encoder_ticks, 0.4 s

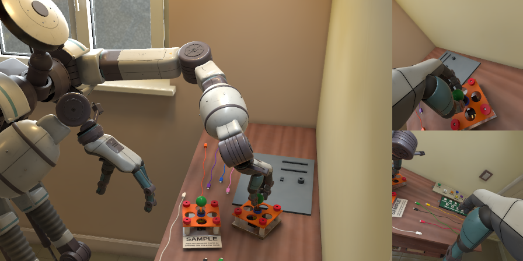R joints 83 65 -29 126 -113 99 -135, 619 -331 318, 0 0 -100, 100 0 0, 119, tips 21 -14 152, 30 130 154, 6 130 155. L joints 124 17 -112 76 77 -101 135, 842 98 109, 0 2 -100, -20 -98 -2, 26, tips 22 -37 152, 33 -84 154, 8 -83 153. Torso joints 464. Base. Camera 1216 -1279 1059, -35 82 -45, 92 40 1
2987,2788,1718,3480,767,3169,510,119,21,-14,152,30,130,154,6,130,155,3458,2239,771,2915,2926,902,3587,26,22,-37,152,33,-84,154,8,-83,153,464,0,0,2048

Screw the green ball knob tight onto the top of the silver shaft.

2988,2787,1717,3480,767,3170,510,119,21,-14,152,30,130,154,6,130,155,3499,2346,739,3091,2775,1135,3284,11,24,-61,145,32,-70,151,9,-69,150,464,0,0,2048
